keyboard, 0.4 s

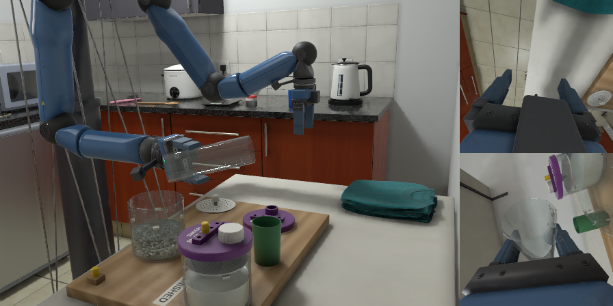R -78 242 877, 53 -8 -84, 17 99 2, 63. L 221 272 1353, 0 100 0, -44 0 -90, 94. Base. Camera 456, -1 25 97, 100 4 0

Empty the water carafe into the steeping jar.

R> d9 f12 w1 k2 j24 x9
